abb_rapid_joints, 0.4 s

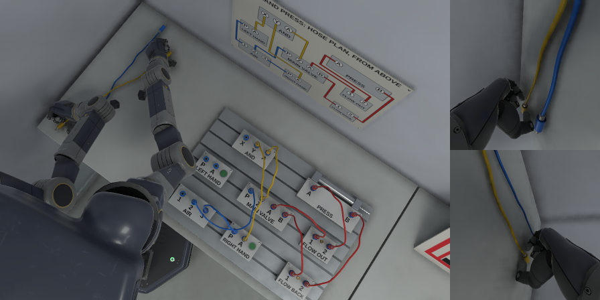R joints 0 34 -40 37 -2 -17 -22, 648 -70 -20, 49 -35 -80, 58 81 0, 13, tips 17 27 106, 17 67 107, 6 43 74, -10 40 66, -21 39 59. L joints -78 30 90 59 -89 -84 59, 326 222 -19, -58 43 -69, -60 -80 0, 13, tips 17 -27 106, 18 -67 107, 6 -43 74, -10 -40 66, -22 -39 59. Torso joints 717. Base. Camera 103 -383 1237, 20 4 -98, 20 -98 0
T_ROB_R: MoveAbsJ [0.1,33.9,-40.0,36.9,-1.8,-17.1,-21.6], vmax, fine, tool0;
T_ROB_R: g_MoveTo 13.4;
T_ROB_R: Set_thumb [17.2,26.5,105.9];
T_ROB_R: Set_index [17.3,66.6,107.3];
T_ROB_R: Set_middle [6.5,43.3,73.9];
T_ROB_R: Set_ring [-9.9,40.2,65.7];
T_ROB_R: Set_little [-21.3,39.0,59.3];
T_ROB_L: MoveAbsJ [-77.9,29.8,89.9,58.6,-88.9,-84.5,58.9], vmax, fine, tool0;
T_ROB_L: g_MoveTo 13.1;
T_ROB_L: Set_thumb [16.7,-26.9,106.2];
T_ROB_L: Set_index [17.5,-66.9,107.4];
T_ROB_L: Set_middle [5.8,-43.2,73.7];
T_ROB_L: Set_ring [-10.0,-40.1,66.0];
T_ROB_L: Set_little [-21.6,-39.3,59.0];
Set_torso [717.2];
Set_base [0.0,0.0,0.0];

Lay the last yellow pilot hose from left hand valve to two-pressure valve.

T_ROB_R: MoveAbsJ [-0.1,34.1,-40.0,36.5,-1.7,-16.9,-21.5], vmax, fine, tool0;
T_ROB_R: g_MoveTo 7.6;
T_ROB_R: Set_thumb [17.4,31.4,106.7];
T_ROB_R: Set_index [17.3,62.7,108.2];
T_ROB_R: Set_middle [6.5,43.4,74.1];
T_ROB_R: Set_ring [-10.0,40.5,65.6];
T_ROB_R: Set_little [-21.1,39.0,59.4];
T_ROB_L: MoveAbsJ [-77.7,29.8,89.8,58.4,-88.8,-84.3,59.0], vmax, fine, tool0;
T_ROB_L: g_MoveTo 7.7;
T_ROB_L: Set_thumb [17.6,-31.0,106.1];
T_ROB_L: Set_index [17.4,-63.0,107.3];
T_ROB_L: Set_middle [5.8,-43.3,73.9];
T_ROB_L: Set_ring [-10.2,-40.5,65.7];
T_ROB_L: Set_little [-21.4,-39.4,58.7];
